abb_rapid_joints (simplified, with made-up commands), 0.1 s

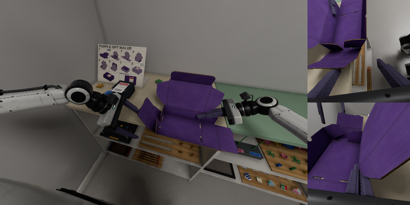R joints 65 40 -71 62 132 -69 -85, 569 -123 906, 2 86 -51, 100 -2 0, 2. L joints 83 75 -90 129 91 -51 -34, 409 169 935, 27 -52 -81, -96 -14 -23, 105. Torso joints 353. Base. Head 15 42. Camera 150 22 1329, 72 19 -67, 26 -97 0
T_ROB_R: MoveAbsJ [65.0,40.2,-70.7,62.1,131.7,-68.8,-84.8], v10, fine, tool0;
T_ROB_R: g_MoveTo 2.4;
T_ROB_L: MoveAbsJ [82.9,75.0,-89.6,129.0,90.9,-50.5,-34.1], v10, fine, tool0;
T_ROB_L: g_MoveTo 105.4;
Set_torso [353.2];
Set_base [0.0,0.0,0.0];
Set_head [15.0,41.9];

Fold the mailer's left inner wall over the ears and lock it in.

T_ROB_R: MoveAbsJ [64.8,40.2,-70.9,62.1,131.4,-68.4,-84.9], v20, fine, tool0;
T_ROB_R: g_MoveTo 0.3;
T_ROB_L: MoveAbsJ [88.3,62.5,-92.2,135.4,71.2,-60.4,-2.6], v500, fine, tool0;
Set_torso [355.0];
Set_head [14.9,41.9];
